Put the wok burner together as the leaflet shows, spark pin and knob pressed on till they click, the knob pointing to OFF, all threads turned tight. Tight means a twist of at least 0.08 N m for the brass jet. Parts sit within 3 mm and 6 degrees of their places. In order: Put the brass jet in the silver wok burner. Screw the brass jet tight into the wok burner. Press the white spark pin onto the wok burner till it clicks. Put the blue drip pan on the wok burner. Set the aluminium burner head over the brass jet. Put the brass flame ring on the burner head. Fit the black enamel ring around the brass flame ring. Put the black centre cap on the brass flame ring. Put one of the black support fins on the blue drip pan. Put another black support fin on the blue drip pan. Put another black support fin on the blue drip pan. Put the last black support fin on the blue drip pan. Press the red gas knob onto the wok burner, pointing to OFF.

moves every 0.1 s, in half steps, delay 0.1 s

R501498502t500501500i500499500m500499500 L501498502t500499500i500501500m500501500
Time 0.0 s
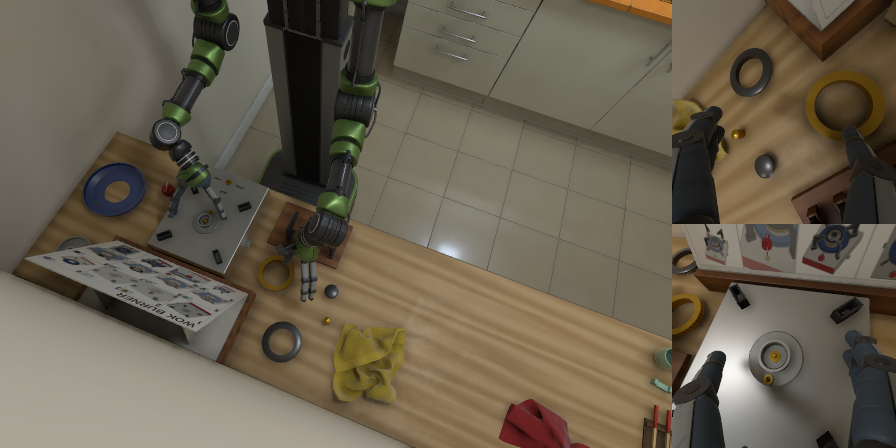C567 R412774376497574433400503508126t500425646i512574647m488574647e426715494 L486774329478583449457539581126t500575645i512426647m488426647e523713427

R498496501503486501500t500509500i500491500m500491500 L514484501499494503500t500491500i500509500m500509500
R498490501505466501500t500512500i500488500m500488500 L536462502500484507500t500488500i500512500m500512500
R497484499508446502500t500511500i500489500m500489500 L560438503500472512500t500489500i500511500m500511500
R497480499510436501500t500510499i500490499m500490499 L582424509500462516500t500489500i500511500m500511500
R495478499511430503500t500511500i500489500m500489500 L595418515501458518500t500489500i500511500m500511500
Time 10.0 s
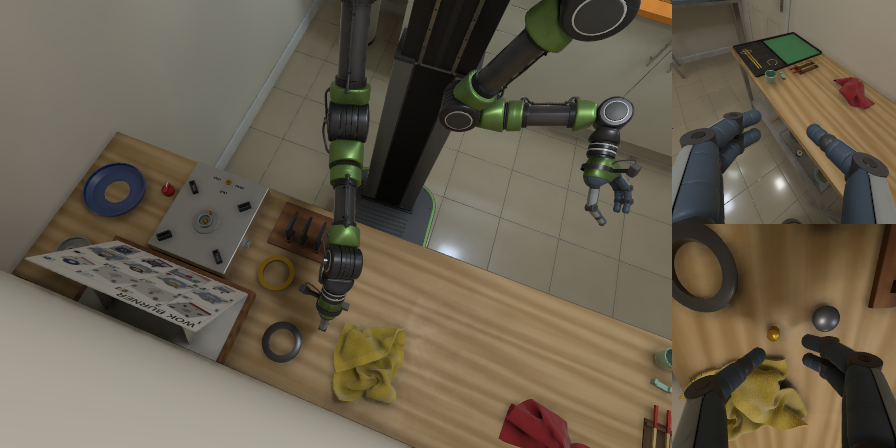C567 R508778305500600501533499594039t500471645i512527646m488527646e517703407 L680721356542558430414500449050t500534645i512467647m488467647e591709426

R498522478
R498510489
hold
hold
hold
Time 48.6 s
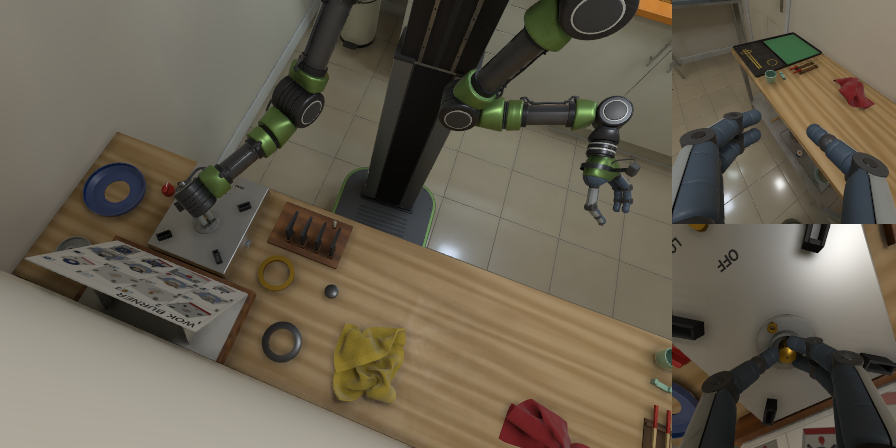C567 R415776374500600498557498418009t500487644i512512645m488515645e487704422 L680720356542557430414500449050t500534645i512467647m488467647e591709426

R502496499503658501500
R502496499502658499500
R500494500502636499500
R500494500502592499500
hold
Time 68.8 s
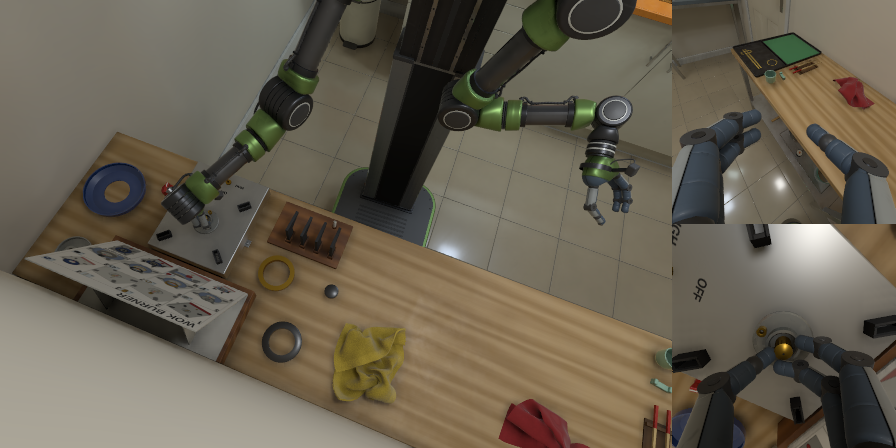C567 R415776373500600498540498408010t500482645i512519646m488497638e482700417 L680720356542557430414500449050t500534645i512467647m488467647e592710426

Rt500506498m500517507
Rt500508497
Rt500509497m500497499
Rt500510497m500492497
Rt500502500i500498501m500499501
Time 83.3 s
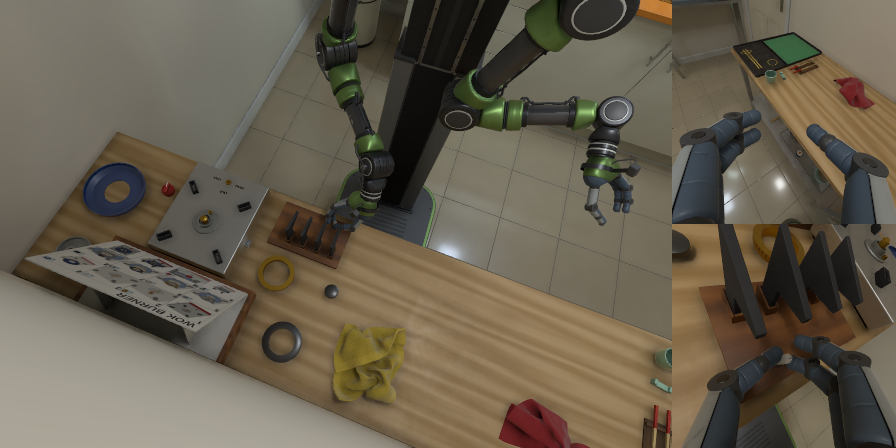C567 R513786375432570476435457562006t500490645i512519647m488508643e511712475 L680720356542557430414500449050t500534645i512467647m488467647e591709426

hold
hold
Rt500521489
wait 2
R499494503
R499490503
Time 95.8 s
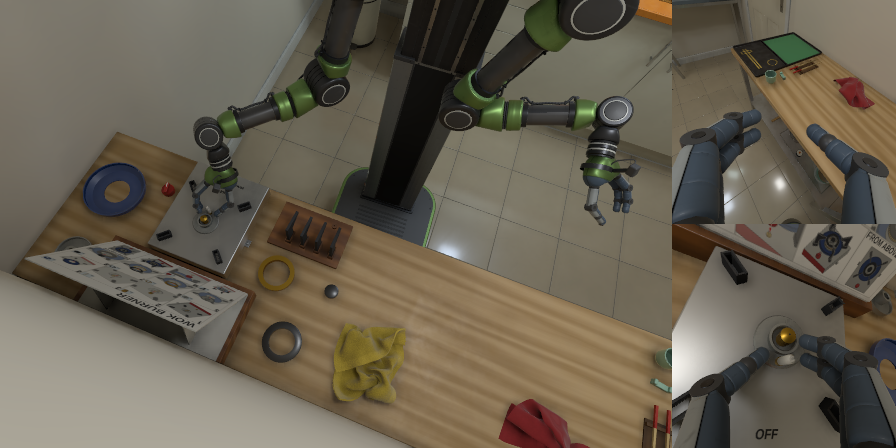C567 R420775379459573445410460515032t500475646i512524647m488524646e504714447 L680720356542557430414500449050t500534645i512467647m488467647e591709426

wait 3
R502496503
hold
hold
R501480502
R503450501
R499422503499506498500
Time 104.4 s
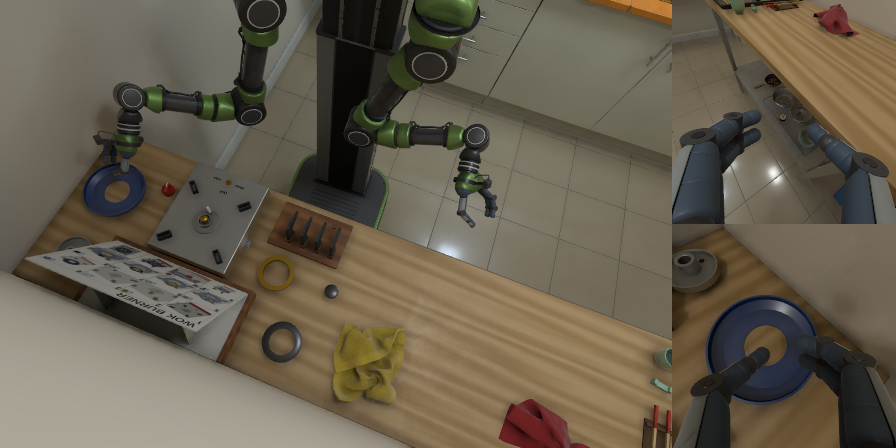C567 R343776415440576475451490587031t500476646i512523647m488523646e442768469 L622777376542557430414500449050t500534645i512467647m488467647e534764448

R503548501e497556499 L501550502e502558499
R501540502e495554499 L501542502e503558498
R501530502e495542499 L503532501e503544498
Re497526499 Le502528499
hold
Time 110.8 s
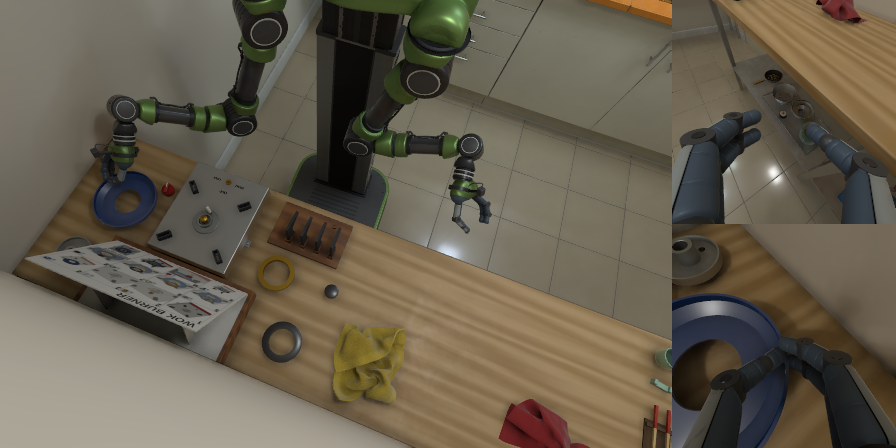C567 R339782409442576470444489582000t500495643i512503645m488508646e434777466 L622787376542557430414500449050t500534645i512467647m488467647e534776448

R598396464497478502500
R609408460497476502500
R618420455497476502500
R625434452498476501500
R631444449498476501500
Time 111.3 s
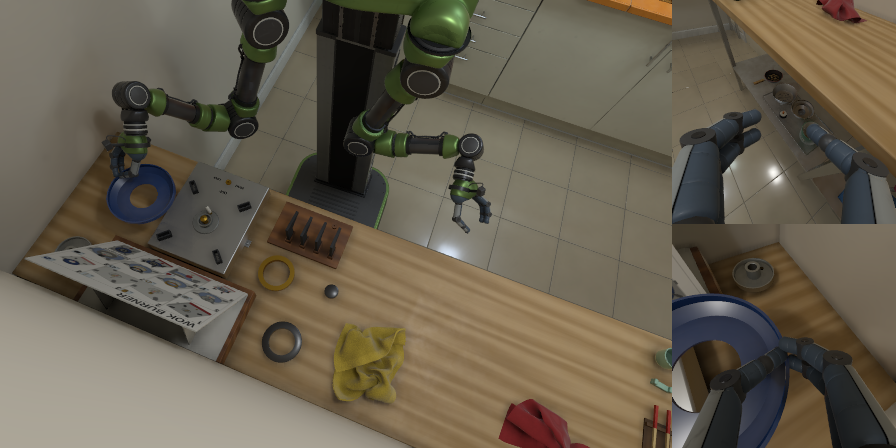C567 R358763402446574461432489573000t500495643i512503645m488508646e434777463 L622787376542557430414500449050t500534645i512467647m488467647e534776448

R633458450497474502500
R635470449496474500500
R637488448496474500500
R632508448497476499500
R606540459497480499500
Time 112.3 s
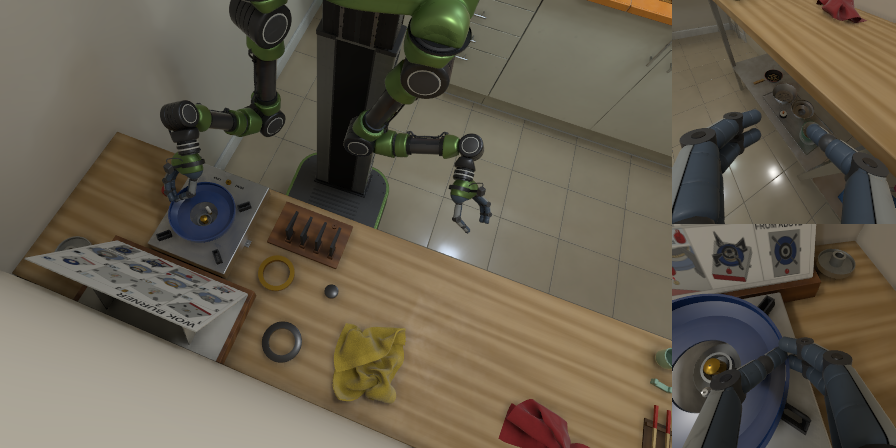C567 R397769386456572447417489555000t500495643i512503645m488508646e455782469 L622787376542557430414500449050t500534645i512467647m488467647e534776448

R501518502
hold
hold
R501500502
hold
hold
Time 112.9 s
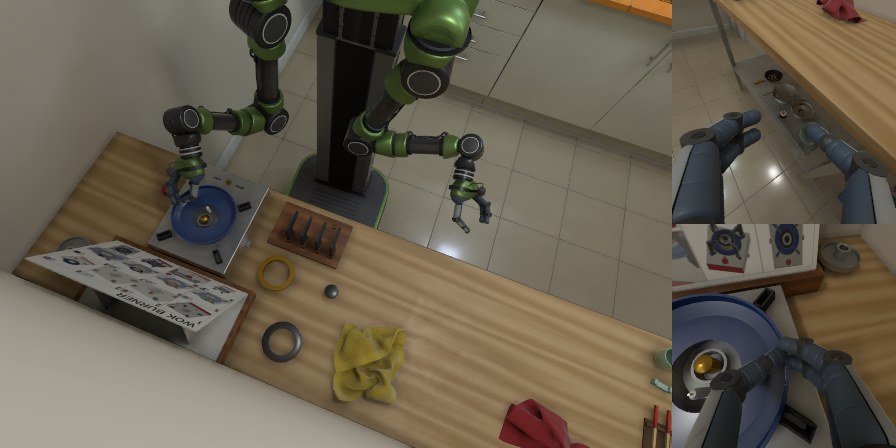C567 R397773386456572447417489555000t500495643i512503645m488508646e457782472 L622787376542557430414500449050t500534645i512467647m488467647e534776448

hold
R499502494502498499500
R494508487503498498500
R493512485
R497514490m500468479
R499512498
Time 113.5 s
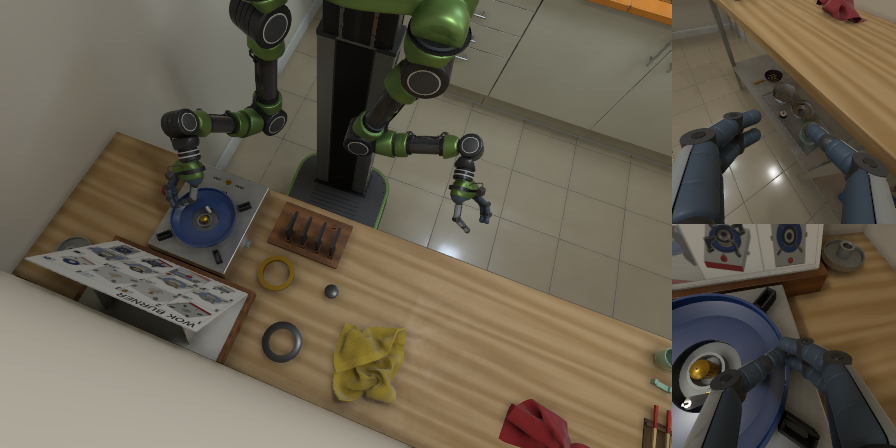C567 R396775384457574448416489554000t500495643i512503645m488508646e456782470 L622787376542557430414500449050t500534645i512467647m488467647e534776448

R501510502
R502508503
R501508502
R501508502
R503508501
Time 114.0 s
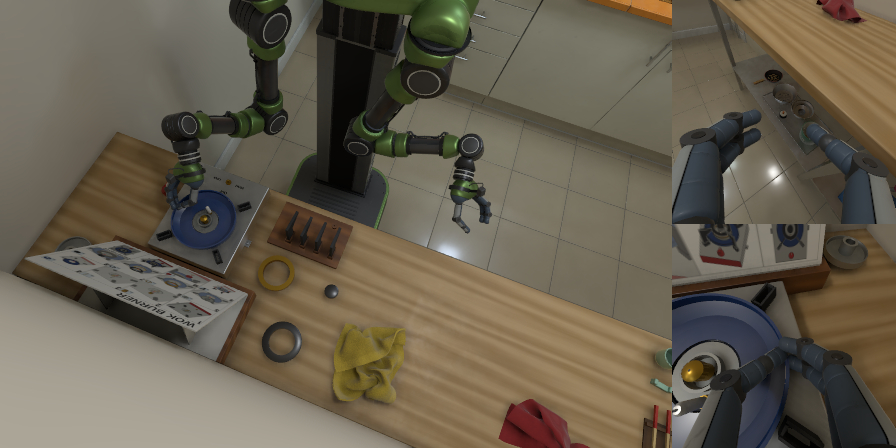C567 R395777384457574448416489554000t500495643i512503645m488508646e457782471 L622787376542557430414500449050t500534645i512467647m488467647e534776448

hold
hold
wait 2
Rt500523485i500482490m500474485
Rt500508496i500494497m500491496
Rt500499500i500501500m500501500
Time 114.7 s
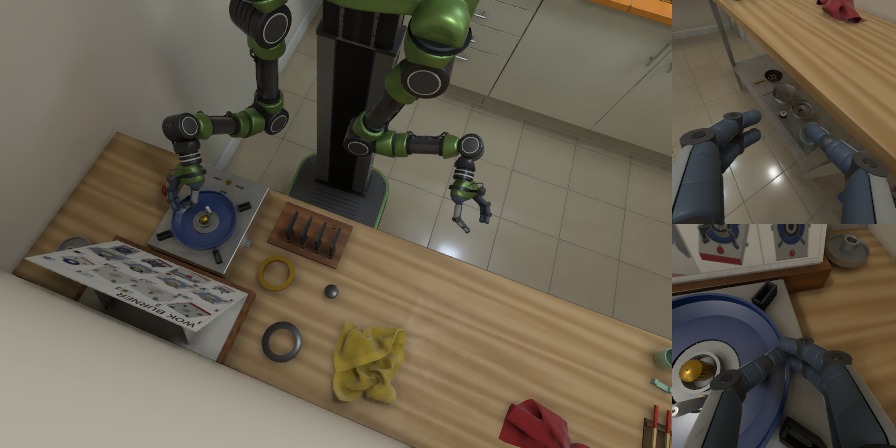C567 R396778383457574448416489554000t500495643i512503645m488508646e457782471 L622787376542557430414500449050t500534645i512467647m488467647e534776448

Rt500498500i500503500m500502500
Rt500497500i500504500m500503500
Rt500496500i500505501m500503500
Rt500485501i500518502m500513500
Rt500478501i500530501m500520500
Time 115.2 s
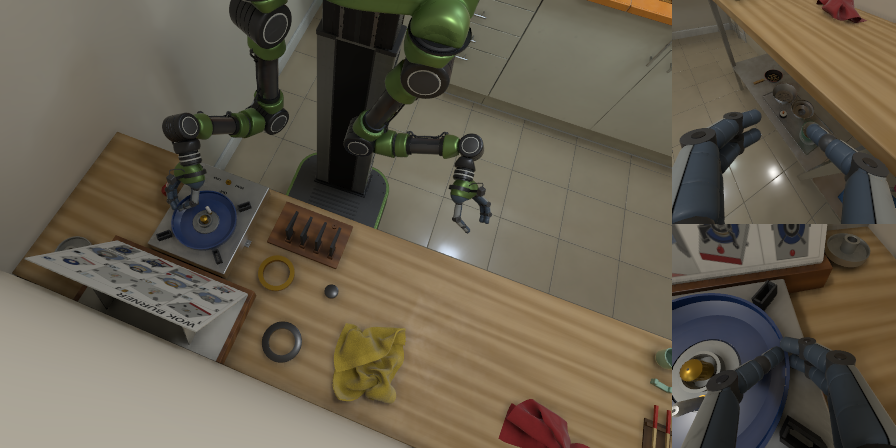C567 R396778383457574448416489554000t500491644i512506644m488511646e457782471 L622787376542557430414500449050t500534645i512467647m488467647e534776448

Rt500472501i500536500m500526500
Rt500471501i500531500m500528500
Rt500471501i500527500m500528500
Rt500471500i500525500m500529500
Rt500475500i500525500m500527499
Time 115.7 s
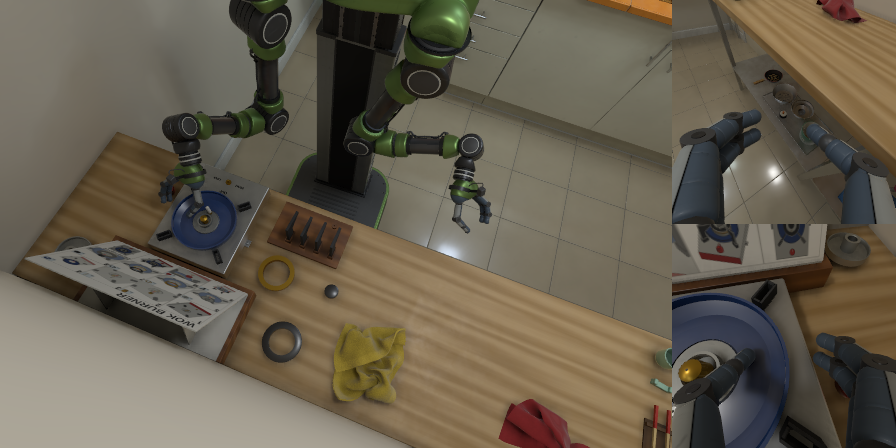C567 R396778383457574448416489554073t500455646i512546646m488544647e457782471 L622787376542557430414500449050t500534645i512467647m488467647e534776448

R501500502t500479499m500518499
Rt500477497
R506504499503500501500t500475494
Rt500474492
Rt500472490m500501500
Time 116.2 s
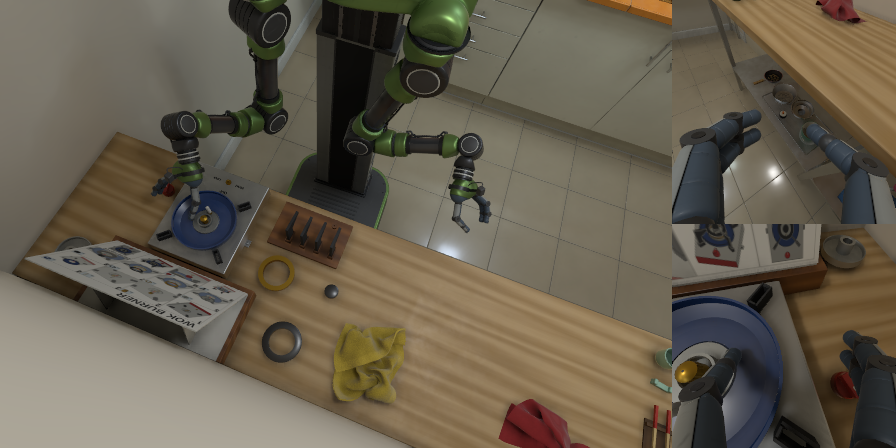C567 R394777384456573448417489555112t500441650i512571646m488570646e457782471 L622787377542557429414500449050t500534645i512467647m488467647e534776448

Rt500481491
Rt500481491
Rt500481490
hold
R511498496
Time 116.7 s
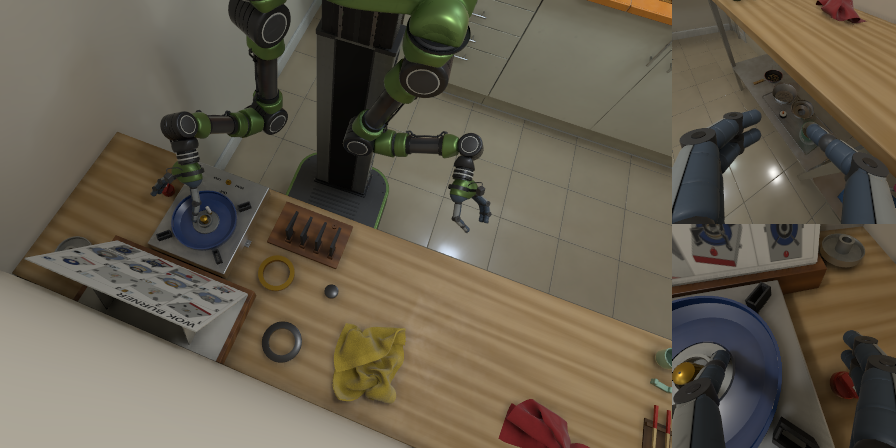C567 R394777384456574448417489555125t500429647i512572646m488571646e457782471 L622787377542557429414500449050t500534645i512467647m488467647e534776448

R510470494
R505436492500496500500
R493396488498494501500t500482490
R475374489497494502500t500491495
R454366486495494503500t500510504
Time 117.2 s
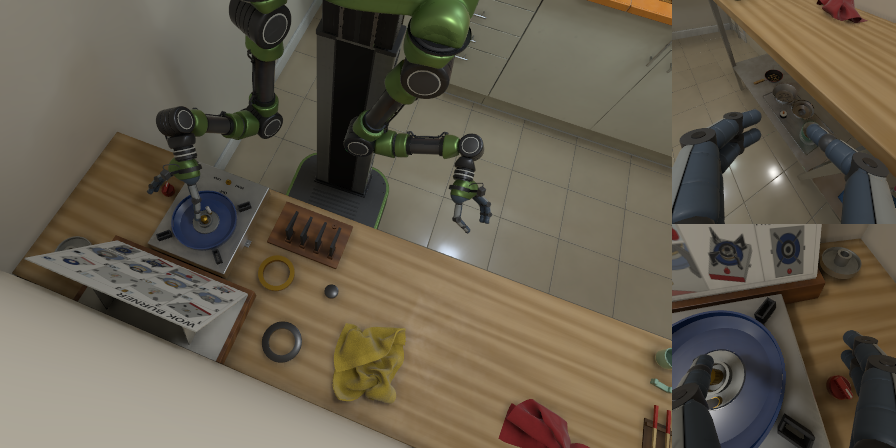C567 R394767382457573448416489553126t500413638i512571646m488571646e453781467 L623788376542557430414500449050t500534645i512467647m488467647e534776448

R442368481492496502500t500515507
R433370477488496503500t500513506
R429372475485498502500
R423376474483498503500t500503502
R415382472486498504500
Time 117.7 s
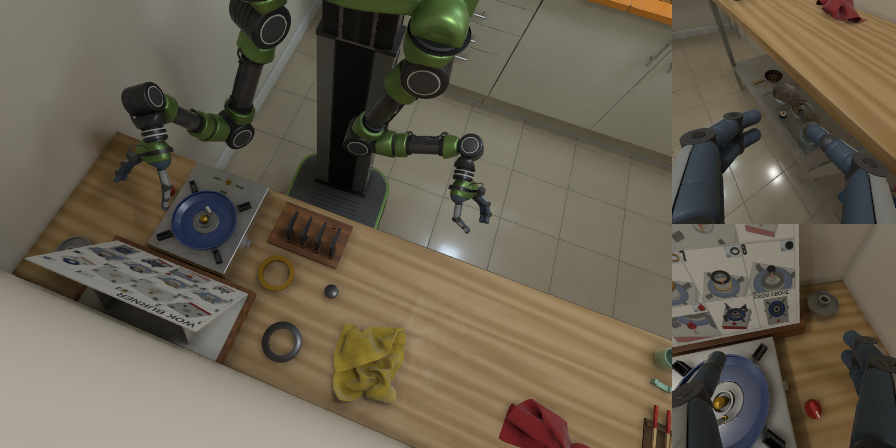C567 R382742378457569442415491552126t500427645i512571646m488571646e431774451 L622787376542557430414500449050t500534645i512467647m488467647e534776448

R405394466489496504500
R395406461492494502500
R385426457497492502500
R376446453500492504500
R373478453502492503500
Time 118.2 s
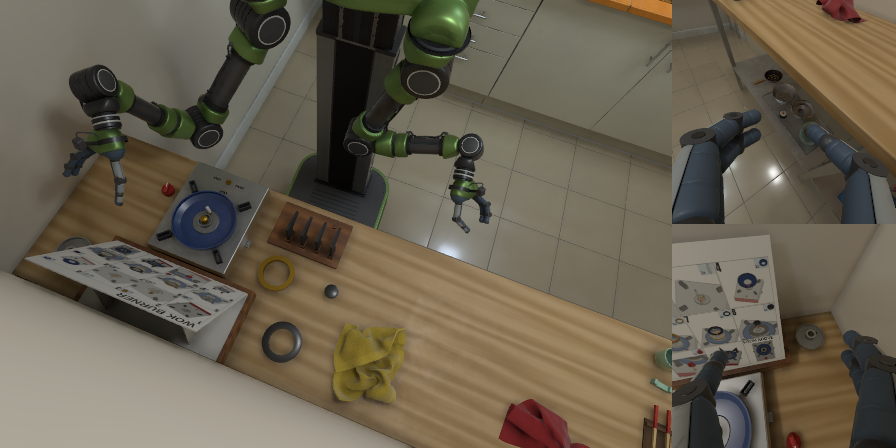C567 R362723370459565436413493549126t500428646i512571646m488571646e410759441 L622787376542557429414500449050t500534645i512467647m488467647e534776448

R372508454502492503500
R380546456500492504500
R390574461498494504500
R407600465495494503500
R421618470493494504500
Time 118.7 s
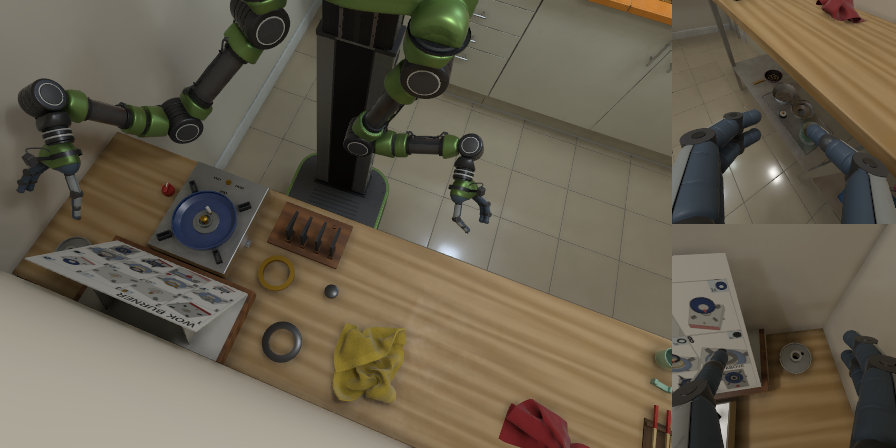C567 R337728361461565434411491544126t500428646i512571646m488571646e399748438 L622787376542557429414500449050t500534645i512467647m488467647e534776448

R437632477493494504500
R447640483493496504500
R459644487495496503500
R468644489495496503500
R477640493494494501500
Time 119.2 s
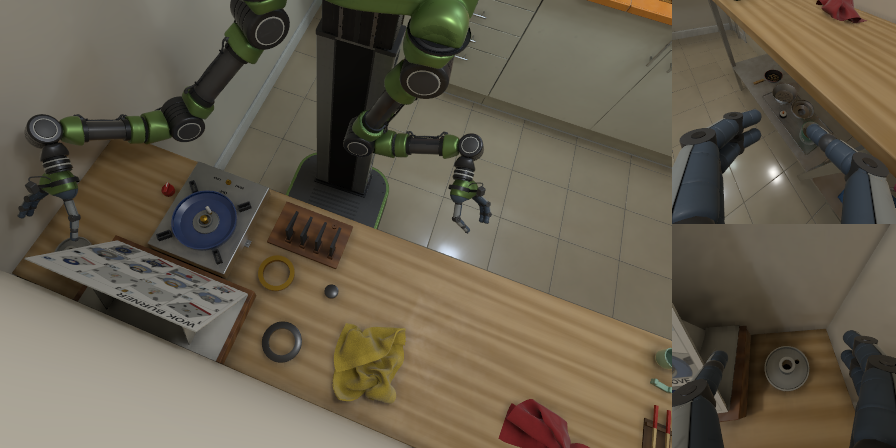C567 R325754356463561430409491541126t500428646i512571646m488571646e400750441 L622787377542557430414500449050t500534645i512467647m488467647e534776448

R484632496494494501500
R490612499495496503500
R496590500497498502500
R498560501
R500534500498498501500
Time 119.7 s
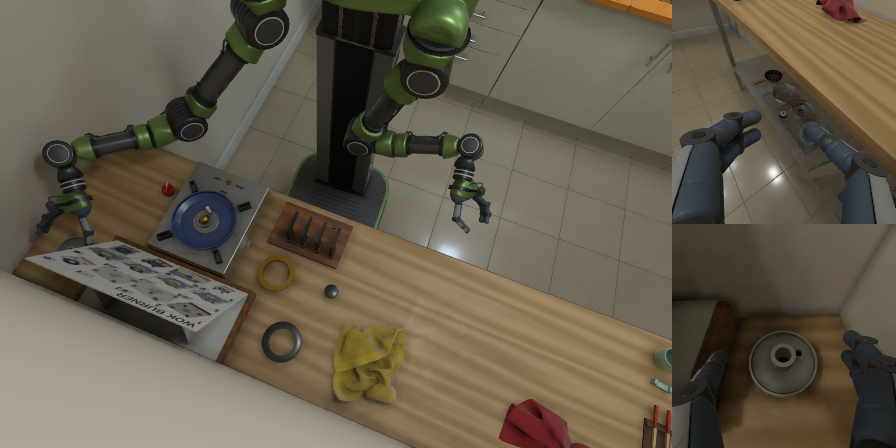C567 R322778355464558427408492538126t500428646i512571646m488571646e401753443 L622787376542557430414500449050t500534645i512467647m488467647e534776448

R500516500
hold
hold
hold
hold
R501512495
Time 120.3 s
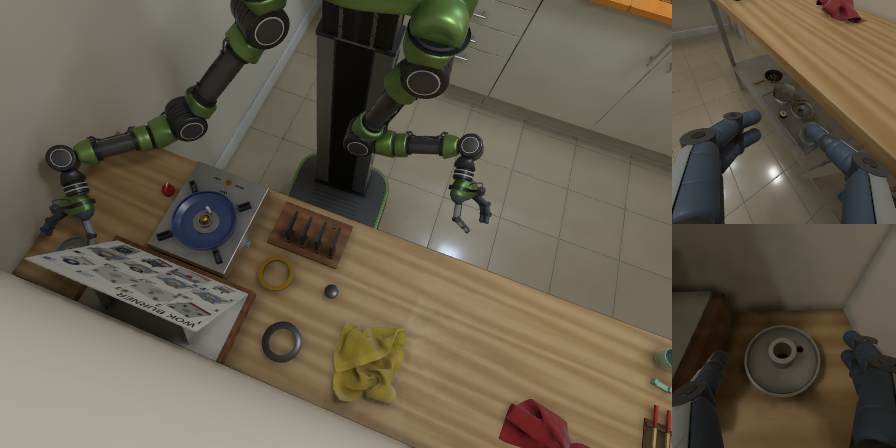C567 R321781355465558426408492538126t500428646i512571646m488571646e401753443 L622787376542557430414500449050t500534645i512467647m488467647e534776448

R499528487
R497544479
R495548477
R495542480
R496532486
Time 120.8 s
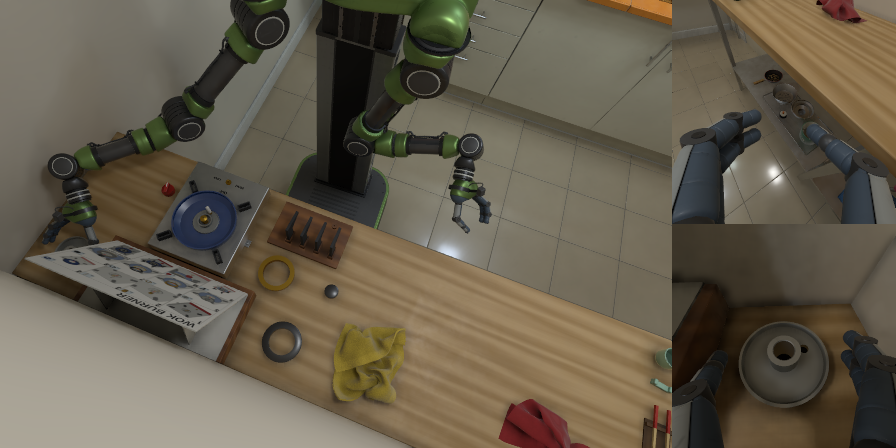C567 R320788352465558426408492538126t500428646i512571646m488571646e400750442 L622787376542557430414500449050t500534645i512467647m488467647e534776448

R499520491
R500512496
hold
hold
hold
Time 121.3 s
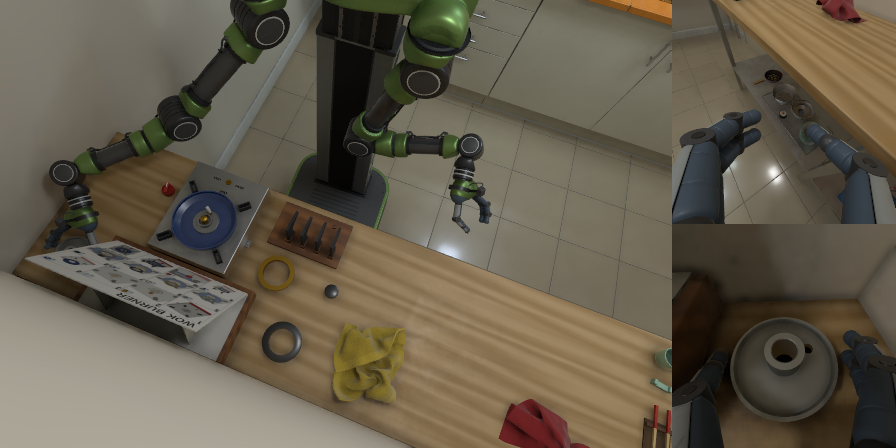C567 R320792350465558426408492538126t500428646i512571646m488571646e398748440 L622787377542557430414500449050t500534645i512467647m488467647e534776448

hold
Rt500508500m500493500
Rt500510500m500484503
Rm500473505
Rm500473503
Rt500503499m500473501
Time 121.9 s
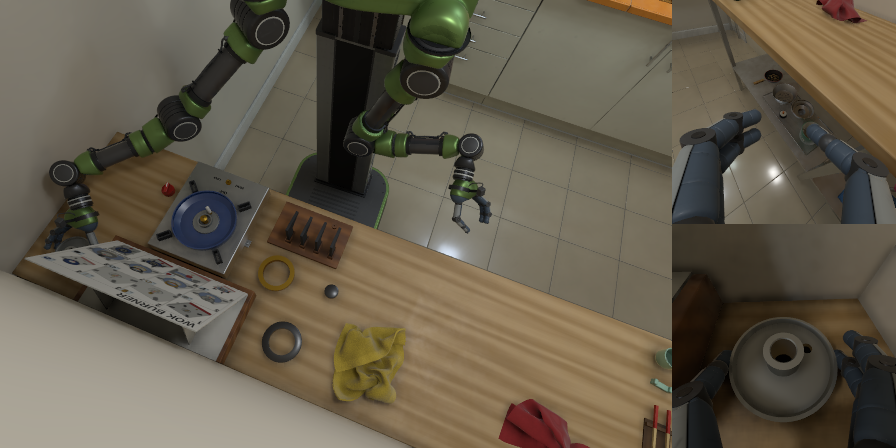C567 R320792350465558426408492538112t500435645i512571646m488557649e398748440 L622787376542557430414500449050t500534645i512467647m488467647e534776448

Rt500507500m500473500
Rt500513502m500473500
Rt500520503m500473499
R503496501t500527505
Rt500531505
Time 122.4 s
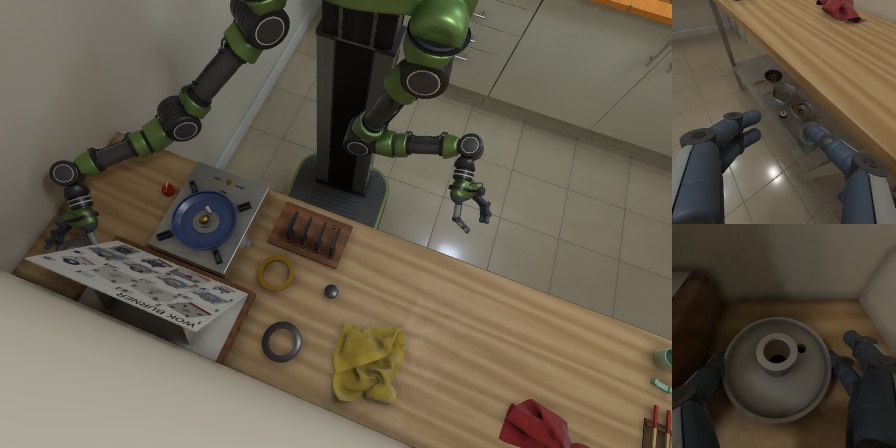C567 R320792350465558426408492538112t500432643i512571646m488551650e398748440 L622787376542557430414500449050t500534645i512467647m488467647e534776448

hold
hold
hold
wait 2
R503494501
hold
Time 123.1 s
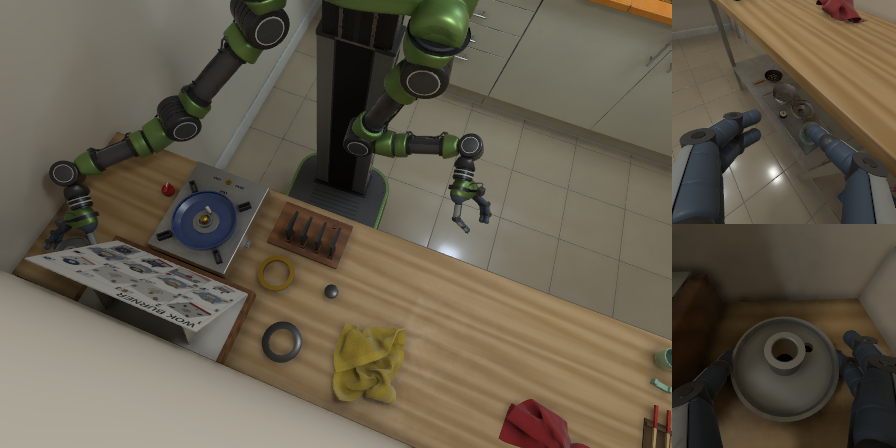C567 R320792350465558426408492538108t500440646i512571646m488559649e398748440 L622787376542557430414500449050t500534645i512467647m488467647e534776448

hold
R504462502
R507426503
R509388506
R512366509
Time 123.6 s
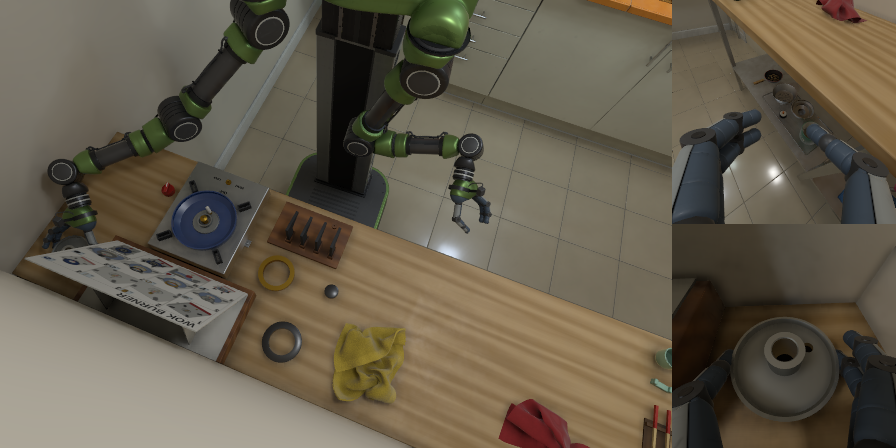C567 R320788350465558426408492538108t500440646i512571646m488559649e398748440 L622787376542557430414500449050t500534645i512467647m488467647e534776448

R517354513500502500500
R523354514500506500500
R526368517498518501500
R531388516498530501500
R531406516500540500500
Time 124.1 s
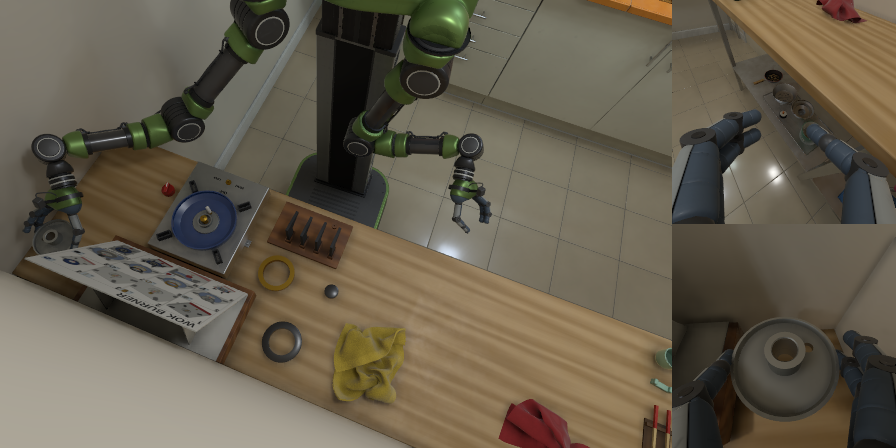C567 R322762352462558428409492541108t500440646i512571646m488559649e400750441 L622787376542557430414500449050t500534645i512467647m488467647e534776448

R531416516500546500500
R534422517498550501500
R537428519498550501500
R541430522498550501500
R545434524498550501500
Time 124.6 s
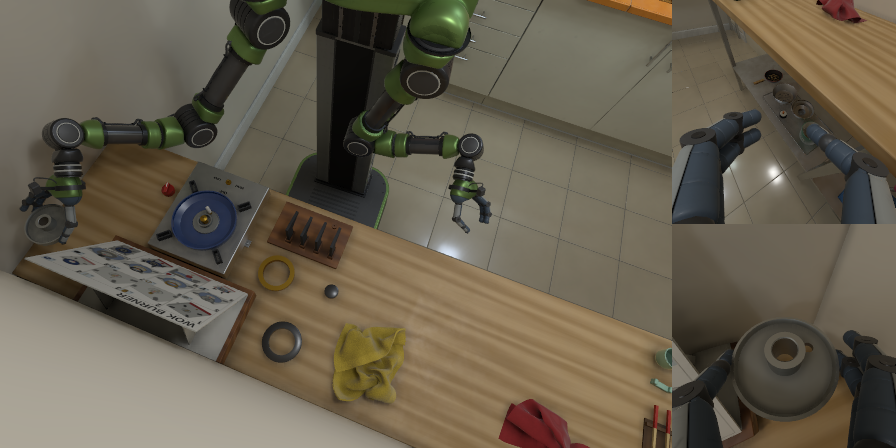C567 R328746355442558442425491566108t500440646i512571646m488559649e408757440 L622787376542557430414500449050t500534645i512467647m488467647e534776448

R549440527498552501500
R552446532500552500500
R556454534500552500500
R559462537500552500500
R565476538498552501500
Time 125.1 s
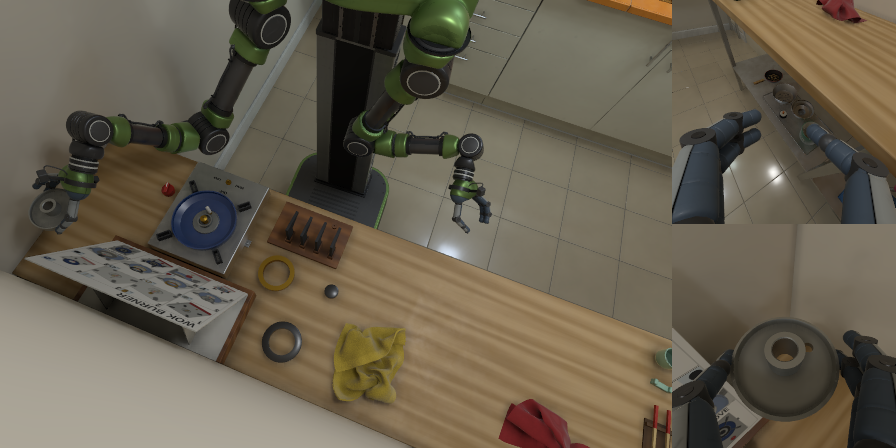C567 R336735361426558465452491587108t500440646i512571646m488559649e416761436 L622787376542557430414500449050t500534645i512467647m488467647e534776448

R566484540498550501500
R567498541500550500500
R564506541500552500500
R563518539500552500500
R560524538500552500500
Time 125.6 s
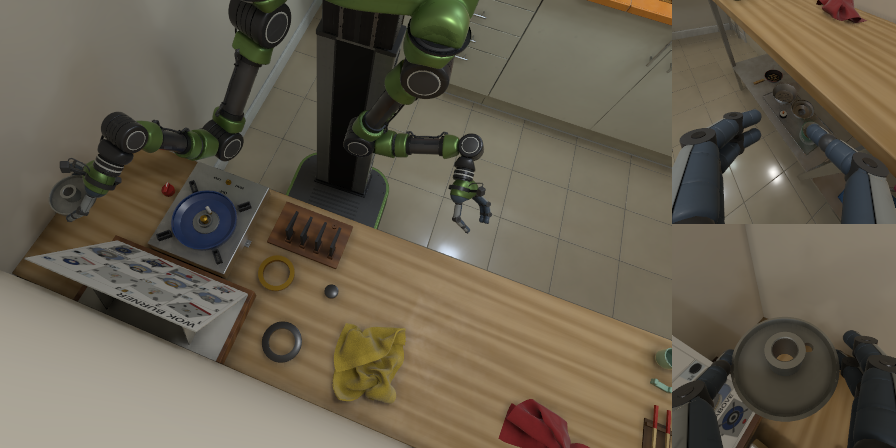C567 R348733369419558492485492598108t500440646i512571646m488559649e426765434 L622787376542557430414500449050t500534645i512467647m488467647e534776448

R558532538500552500500
R554538535500552500500
R552542532500552500500
R548548529500552500500
R545550529500550500500
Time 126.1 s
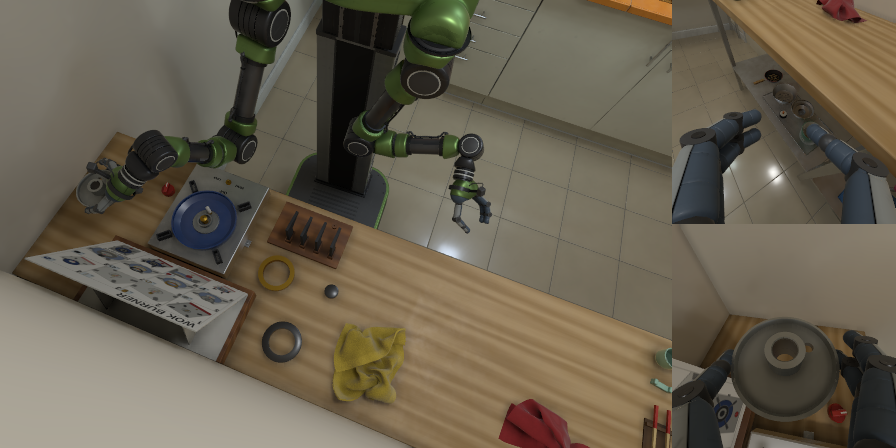C567 R359740377421558521520492598108t500440646i512571646m488559649e436768433 L622787376542557430414500449050t500534645i512467647m488467647e534776448

R543554528500550500500
R541556525501550502500
R537558522501552502500
R533560520501550502500
R529558517500548500500
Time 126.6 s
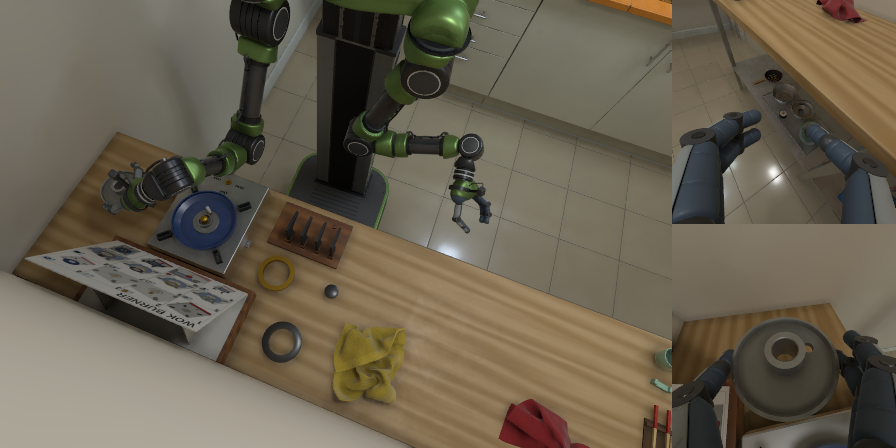C567 R367751382433558547552492585108t500440646i512571646m488559649e442770433 L622787376542557430414500449050t500534645i512467647m488467647e534776448

R520542514500534500500
R512522509
hold
hold
hold
